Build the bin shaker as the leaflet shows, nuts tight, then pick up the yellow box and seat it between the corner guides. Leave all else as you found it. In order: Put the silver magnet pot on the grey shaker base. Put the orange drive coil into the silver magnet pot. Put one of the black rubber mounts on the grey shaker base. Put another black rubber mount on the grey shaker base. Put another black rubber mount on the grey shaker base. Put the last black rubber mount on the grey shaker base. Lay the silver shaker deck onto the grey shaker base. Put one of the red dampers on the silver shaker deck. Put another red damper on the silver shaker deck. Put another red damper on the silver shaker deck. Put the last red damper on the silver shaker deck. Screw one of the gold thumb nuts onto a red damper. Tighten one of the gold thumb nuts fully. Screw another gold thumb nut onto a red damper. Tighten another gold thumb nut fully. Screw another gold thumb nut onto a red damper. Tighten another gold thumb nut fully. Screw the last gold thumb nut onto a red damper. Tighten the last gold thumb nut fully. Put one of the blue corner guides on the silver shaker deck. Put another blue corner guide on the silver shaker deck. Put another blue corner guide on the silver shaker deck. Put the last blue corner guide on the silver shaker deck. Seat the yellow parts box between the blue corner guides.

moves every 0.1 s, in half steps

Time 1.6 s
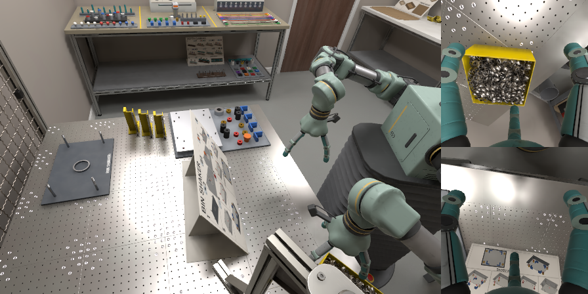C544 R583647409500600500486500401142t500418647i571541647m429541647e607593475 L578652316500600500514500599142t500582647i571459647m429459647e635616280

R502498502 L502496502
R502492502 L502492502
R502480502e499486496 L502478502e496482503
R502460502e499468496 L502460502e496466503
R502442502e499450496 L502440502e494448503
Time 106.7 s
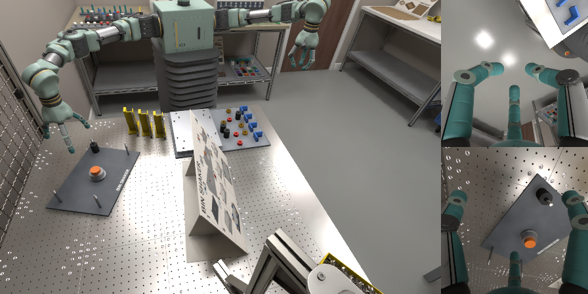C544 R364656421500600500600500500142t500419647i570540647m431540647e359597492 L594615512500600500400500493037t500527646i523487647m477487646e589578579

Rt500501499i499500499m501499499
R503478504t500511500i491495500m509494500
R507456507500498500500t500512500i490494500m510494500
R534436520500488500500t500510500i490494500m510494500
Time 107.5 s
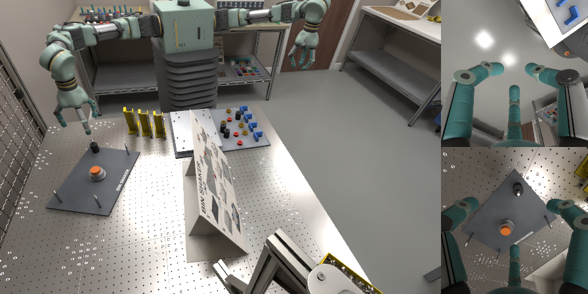C544 R380644429499600499598501517101t500437647i549528646m451528646e355592495 L594615512500600500400500493037t500527646i523487647m477487646e589578579

R625476567502464500500t500508500i489494500m511493500
R627482569502464500500t500508500i489494500m511494500
R627484569502464500500t500508500i490494500m510494500
R627488569500464500500t500509500i490494500m510494500
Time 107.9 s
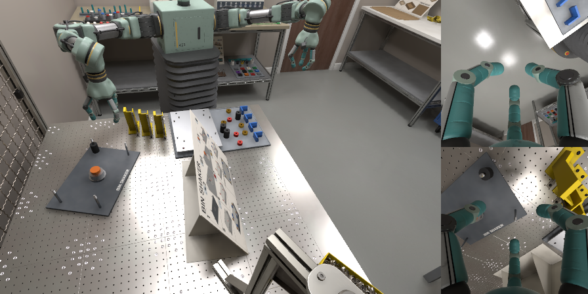C544 R399641438499600499594501535078t500446647i538522646m463522646e357591494 L594615512500600500400500493037t500527646i523487647m477487646e588578579

R627492567500462498500t500509500i490494500m510494500
R627494567502462498500t500511500i490494500m510494500
R627496567502462498500t500512500i491495500m504498500
R627498567502464500500t500512500i496498500m504498500
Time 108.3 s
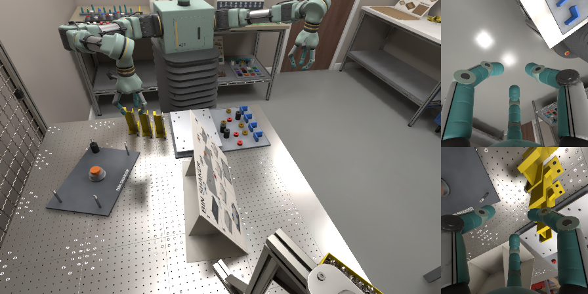C544 R423640450500600499582501557049t500462647i525515647m473515646e364590490 L594615512500600500400500493037t500527646i523487647m477487646e589578579

R627500567500464500500t500513500i497498500m503498500
R625502567500464500500t500504499i494496498m507496498e583490466
R625504569502464498500t500502500i499499500m501499500
R625504567502464498500t500504499i497498499m503498499
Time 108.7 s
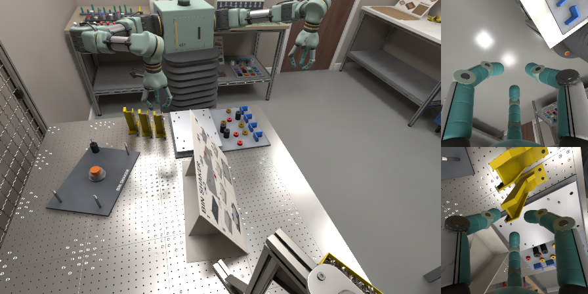C544 R445641460500600499569501572038t500469647i522512646m478513646e376588484 L595615512500600500400500493037t500527646i523487647m477487646e589578579

R625508567502464500500t500513496i488493495m512493495
R625508567500462500500t500501500i501501501m499500501
R625512567500462500500t500498501i505503502m496503502
R625512567500462498500t500496502
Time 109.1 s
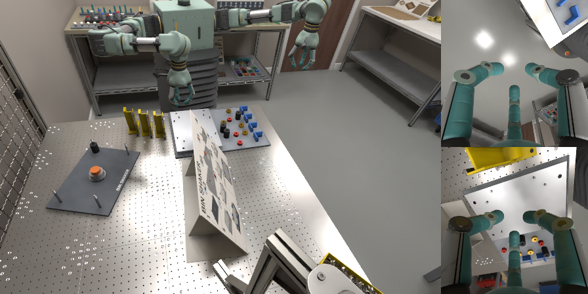C544 R466643471499600500552501586034t500473646i521512646m479512646e394588480 L595615512500600500400500493037t500527646i523487647m477487646e589578579

R625514565500464498500
R625516565500464498500
R623520566500464500500m499500500
R623522566502464500500
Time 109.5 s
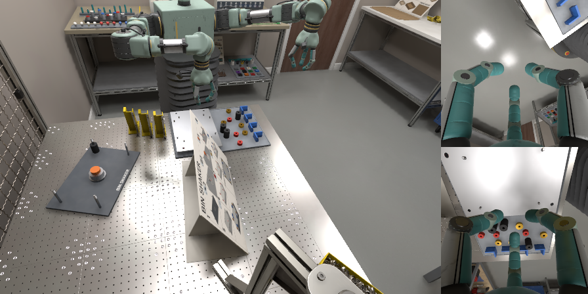C544 R487646481499600500533501594038t500473646i523513647m477513646e415589478 L595615512500600500400500493037t500527646i523487647m477487646e589578579

R621526566500464498500
R620530564500464498500
R618534565500464498500
R618540563500464498500
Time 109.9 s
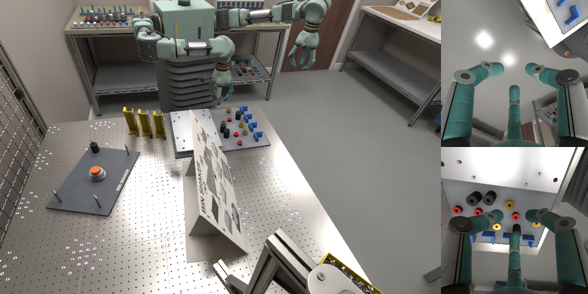C544 R508652491499600500512500599038t500473646i523513647m477513646e436592482 L595615512500600500400500493037t500527646i523487647m477487646e589578579

R616546563500464498500
R607560559500466498500
R598572552500468500500
R571572539500476498500
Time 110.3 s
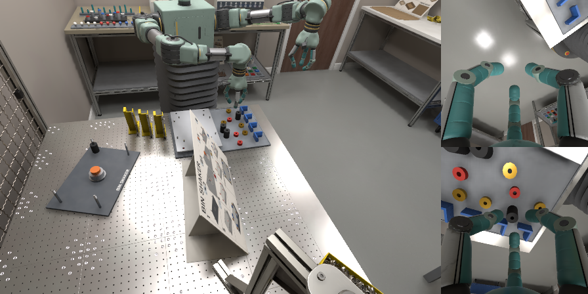C544 R527662500499600500493500600038t500473646i523513647m477513646e455597490 L595615512500600500400500493037t500527646i523487647m477487646e589578579

R544564526500484498500
R519542513
R505522505
hold
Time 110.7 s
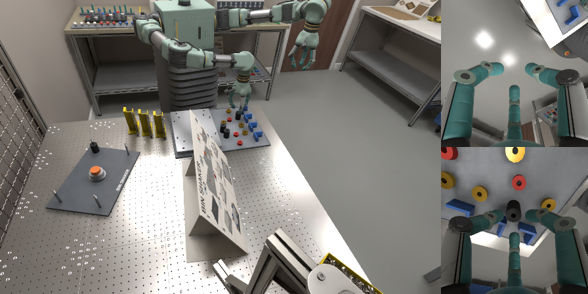C544 R531670502500600500488500599038t500473646i523513647m477513646e461603494 L595615512500600500400500493037t500527646i523487647m477487646e589578579

hold
hold
hold
hold
R496496501
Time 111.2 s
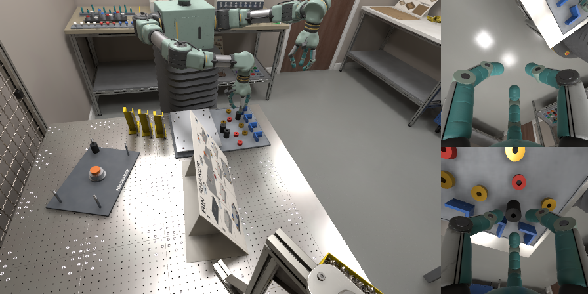C544 R531670502500600500488500599038t500473646i523513647m477513646e461603494 L595615512500600500400500493037t500527646i523487647m477487646e589578579

R494496499
hold
R494498499
hold
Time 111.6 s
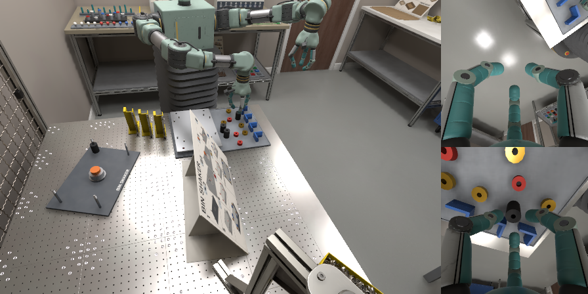C544 R531670502500600500488500599038t500473646i523513647m477513646e461603494 L595615512500600500400500493037t500527646i523487647m477487646e589578579

hold
hold
R498518500
R500536500
R500548502
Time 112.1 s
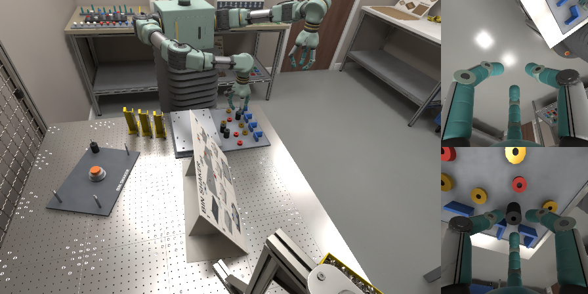C544 R531671502500600500488500599038t500473646i523513647m477513646e461605494 L595615512500600500400500493037t500527646i523487647m477487646e589578579

R498542502
R498526502
hold
hold
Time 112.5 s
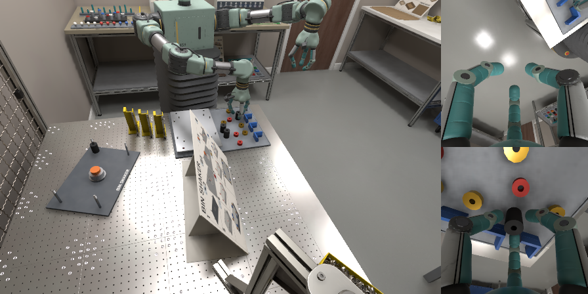C544 R531678502500600500488500599038t500473646i523513647m477513646e461609494 L595615512500600500400500493037t500527646i523487647m477487646e589578579

Rt500504500i496498500m503498500
Rt500512500i490494500m510494500
Rt500503499i496498498m504498498
Rt500502500i498499500m502499500
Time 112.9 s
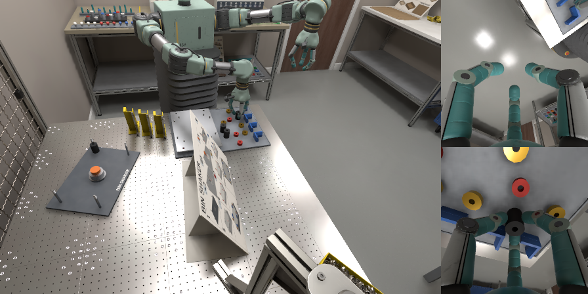C544 R531678502500600500488500599025t500480647i518510647m482510647e461609494 L595615512500600500400500493037t500527646i523487647m477487646e589578579

Rt500503499i496498499m504498499
Rt500509497i489494496m510494496
Rt500513495i484491492m516491492
Rt500513494i484490491m516491491
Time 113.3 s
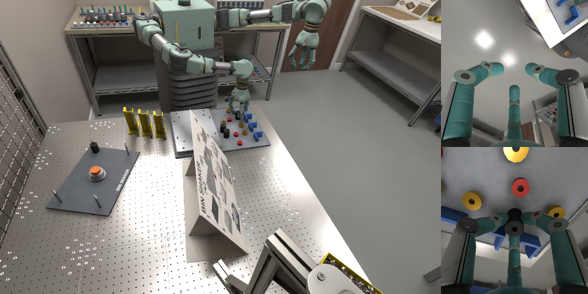C544 R531678502500600500488500599022t500481646i516510646m483510646e461609494 L595615512500600500400500493037t500527646i523487647m477487646e589578579

hold
hold
R500478492
R504460477
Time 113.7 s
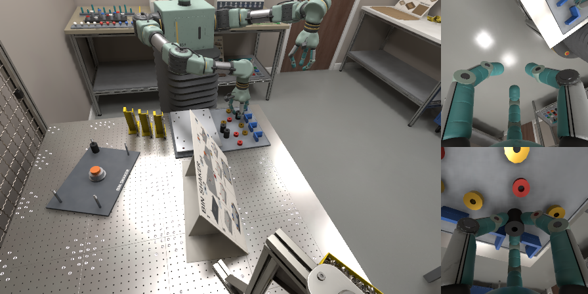C544 R531677501500600500488500599021t500482646i516509646m483510646e461608494 L595615512500600500400500493037t500527646i523487647m477487646e589578579

R501444443
R490444408
R468446386
R442452381
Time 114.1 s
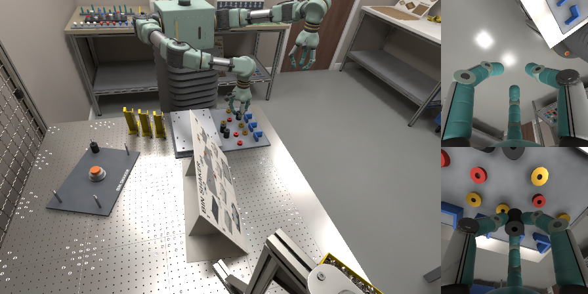C544 R529668487500600500488500599021t500482646i516509646m483510646e460602493 L595615512500600500400500493037t500527646i523487647m477487646e589578579

R421458385
R406462392
R395466400e416484457
R390468407e409488461
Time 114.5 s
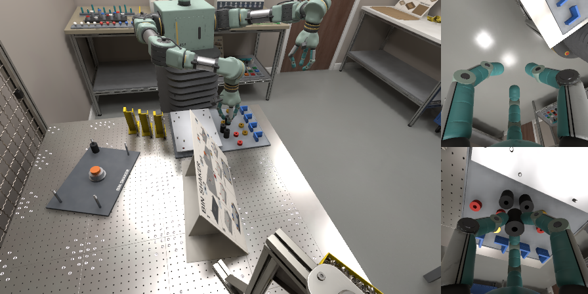C544 R514663469500600500488500599021t500482646i516509646m483510646e447597486 L595615512500600500400500493037t500527646i523487647m477487646e589578579

R385472412
R380474415
R377476420
R373478425
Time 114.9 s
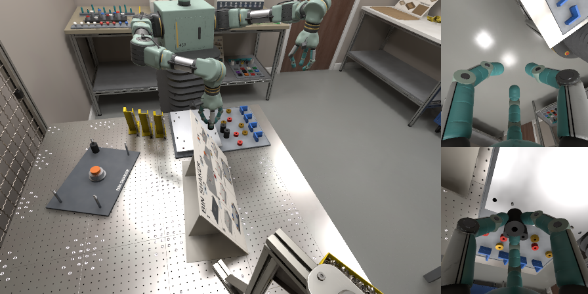C544 R494659455500600500488500599021t500482646i516509646m483510646e429595480 L595615512500600500400500493037t500527646i523487647m477487646e589578579

R372480429
R371482431
R369484434
R366486438
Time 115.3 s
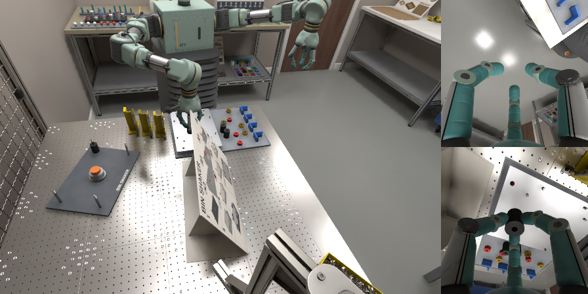C544 R475656445500600500488500599021t500482646i516509646m483510646e412593478 L595615512500600500400500493037t500527646i523487647m477487646e589578579

R363488443
R361490447
R360490450
R359492454
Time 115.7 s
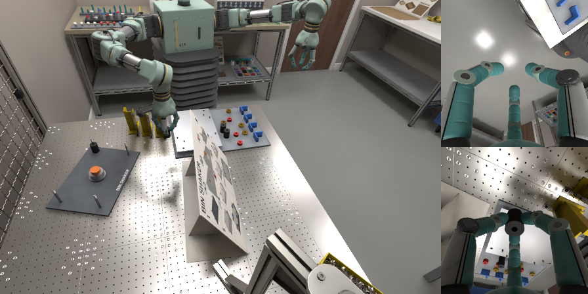C544 R450655435500600500488500599021t500482646i516509646m483510646e396591479 L595615512500600500400500493037t500527646i523487647m477487646e589578579

R358494460
R357498467
R357500475
R362502480
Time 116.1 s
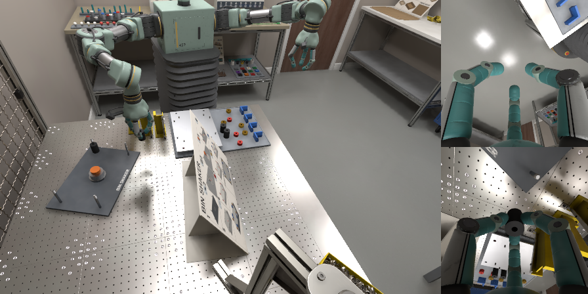C544 R426655429500600500488500599021t500482646i516509646m483510646e381591482 L595615512500600500400500493037t500527646i523487647m477487646e589578579

R384502488
R411504495
R449502500
hold
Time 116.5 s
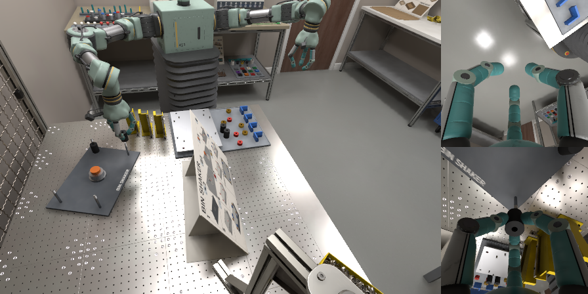C544 R412656428500600500488500599021t500482646i516509646m483510646e371592486 L594615512500600500400500493037t500527646i523487647m477487646e589578579

hold
hold
hold
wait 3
R501496504
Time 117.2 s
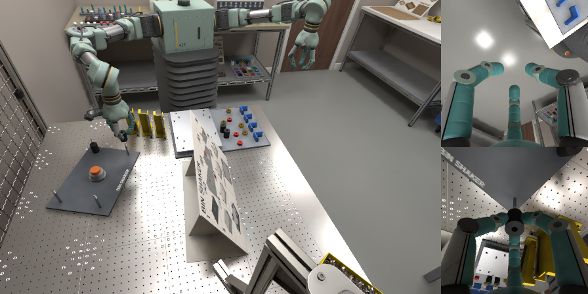C544 R411656428500600500488500599021t500482646i516509646m483510646e371592486 L594615512500600500400500493037t500527646i523487647m477487646e589578579

R503496504
hold
hold
hold
hold
